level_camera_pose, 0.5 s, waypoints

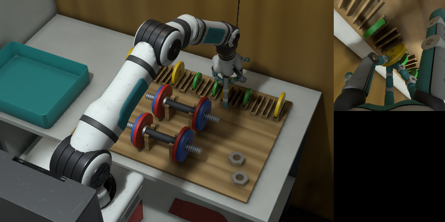R 177 1251 1324, 9 98 19, -89 0 45, 7, tips 0 -12 146, 109 -35 133, 6 9 146, -6 9 146, -106 -34 135. Base. Camera 1354, -2 73 69, 100 3 0
R544813581509598519411500545007t500500500i500500500m500500500r500500500l500500500 B500500500

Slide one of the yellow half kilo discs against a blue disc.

R544797577509598519411500545011t500526480i492503507m486480483r514479482l506501505
